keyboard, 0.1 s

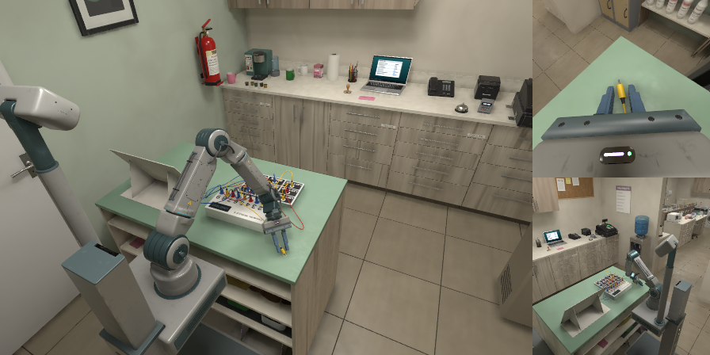R 9 976 861, 22 71 -67, -95 0 -30, 25. Base. Camera 996, -3 58 81, 100 6 0

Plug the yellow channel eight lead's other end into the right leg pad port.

> f1
